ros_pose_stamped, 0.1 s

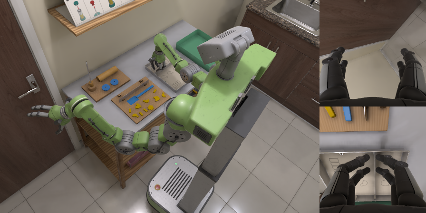R 575 -344 930, 0 -1 -100, 99 -12 0, 13, tips 18 -14 146, 18 15 146, -18 15 147, -18 -14 146. L 591 492 1212, 66 38 -65, -58 -29 -76, 126, tips 18 74 147, 18 -74 147, -18 -74 147, -18 74 147. Base. Camera -123 694 2190, 31 -50 -81, -79 -61 8
right_pose: {position: {x: 0.5750, y: -0.3436, z: 0.9305}, orientation: {x: 0.747, y: 0.664, z: -0.002, w: 0.004}}
right_gripper: {position: 0.0127}
right_thumb: {thumb_x: 0.0184, thumb_y: -0.0141, thumb_z: 0.1462}
right_index: {index_x: 0.0184, index_y: 0.0146, index_z: 0.1464}
right_middle: {middle_x: -0.0184, middle_y: 0.0145, middle_z: 0.1465}
right_ring: {ring_x: -0.0184, ring_y: -0.0144, ring_z: 0.1463}
left_pose: {position: {x: 0.5907, y: 0.4923, z: 1.2125}, orientation: {x: -0.777, y: 0.468, z: -0.203, w: 0.369}}
left_gripper: {position: 0.1261}
left_thumb: {thumb_x: 0.0184, thumb_y: 0.0740, thumb_z: 0.1466}
left_index: {index_x: 0.0184, index_y: -0.0741, index_z: 0.1465}
left_middle: {middle_x: -0.0184, middle_y: -0.0741, middle_z: 0.1465}
left_ring: {ring_x: -0.0184, ring_y: 0.0741, ring_z: 0.1465}
base: {forward: 0.0000, left: 0.0000, turn_left: 0.000}

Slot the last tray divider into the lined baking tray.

right_pose: {position: {x: 0.5785, y: -0.2897, z: 0.9280}, orientation: {x: 0.747, y: 0.664, z: 0.000, w: 0.001}}
right_gripper: {position: 0.0131}
right_index: {index_x: 0.0184, index_y: 0.0147, index_z: 0.1463}
right_middle: {middle_x: -0.0184, middle_y: 0.0146, middle_z: 0.1465}
right_ring: {ring_x: -0.0184, ring_y: -0.0152, ring_z: 0.1464}
left_pose: {position: {x: 0.5905, y: 0.4922, z: 1.2126}, orientation: {x: -0.777, y: 0.468, z: -0.203, w: 0.369}}
base: {forward: -0.0002, left: 0.0001, turn_left: 0.000}
